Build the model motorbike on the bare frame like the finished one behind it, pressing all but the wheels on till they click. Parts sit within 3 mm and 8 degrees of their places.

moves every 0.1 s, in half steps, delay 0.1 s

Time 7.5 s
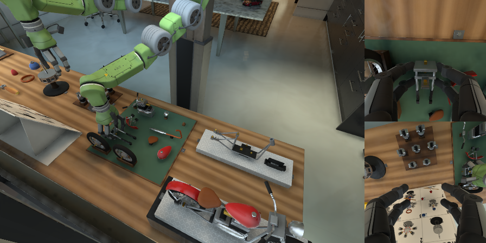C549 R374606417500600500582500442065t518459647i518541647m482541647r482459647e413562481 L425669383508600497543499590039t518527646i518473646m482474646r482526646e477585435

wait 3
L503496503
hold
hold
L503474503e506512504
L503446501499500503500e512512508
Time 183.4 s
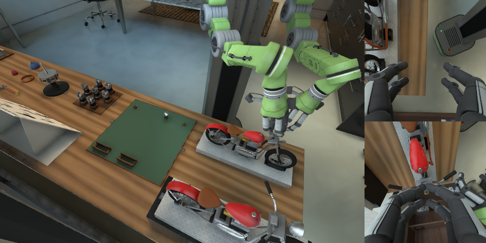C549 R582621349535592484550496587000t518495647i518509646m482508647r482493647e545586431 L611642381478597510543500590071t519544646i518457647m482457647r482544647e631589451

R504504500493482505500i500495500m500496500r500503500
R503506501t500505498i500494497m500493497r500507497
R504510500t500511495i500486493m500485493r500515493
R504514500t500505498i500495497m500494497r500506497
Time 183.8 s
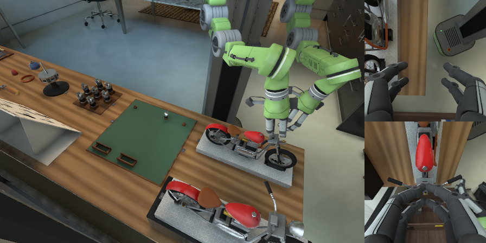C549 R583622348534593484542500591000t519496646i518508646m482506647r482494647e545586431 L611642381478597510543500590071t519544646i518457647m482457647r482544647e631589451

R505518502t500511495i500484493m500484492r500517492
R508522503t500527482i500462473m500462472r500538471
R510528503t500539466i500449449m500449447r500551446
R511532502t500540464i500448445m500448443r500552442
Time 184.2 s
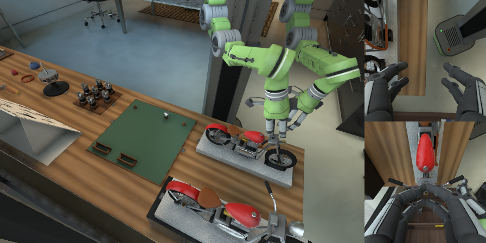C549 R583623348534593483543501590000t518498645i518507645m482505646r482496646e545586431 L611641381478597510543500590071t519544646i518457647m482457647r482544647e631589451

R515536505r500551443
R515540505i500448447m500449444
Rt500539466i500449448m500449445r500551444
Rt500539467
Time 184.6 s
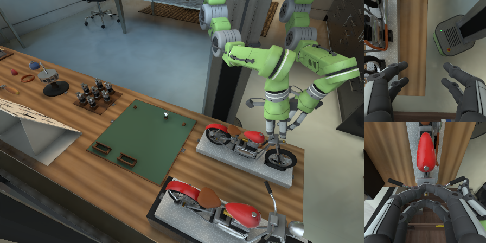C549 R583623348533593482543502590000t518498644i518506644m482505645r482496645e546586430 L610641382478597510543501590071t519544646i518457647m482457647r482544647e631589451

hold
Ri500449449
hold
hold
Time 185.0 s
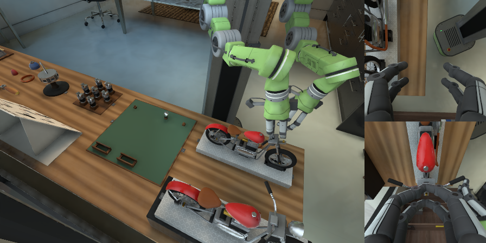C549 R583623348533593482543502590000t518498644i518506644m482505645r482496645e546586430 L610641382478597510543501590071t519544646i518457647m482457647r482544647e631589451

R507516506t500534473i500453457m500453454r500547453
R498494507t500510492i500477485m500477482r500523482
R487466511t500476502i500518501m500518500r500483500
R472446515t500464502i500534502m500535501r500465501
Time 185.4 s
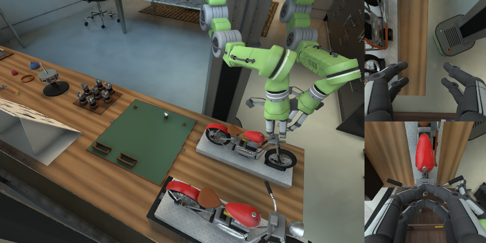C549 R583621348534593484542500591000t518493644i518505643m482506644r482495644e545585431 L611642380478597510542500591071t519544646i518457647m482457647r482544647e631590451

R446468526500500500500t500468503
R422504532503500503500 L497496508499500498500
R403526538508500510500t500494500
R396536541512500519500m500503500r500496500
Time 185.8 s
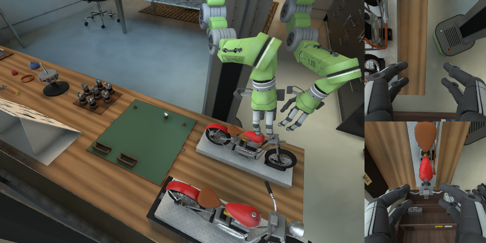C549 R567619355531594486543499590061t518461647i518538646m482539646r482462646e539586436 L611641381478597510543500590071t519544646i518457647m482457647r482544647e631589451

R397540544514500525500
R399540548514500525500
R401540556514500525500
R402540562514500525500
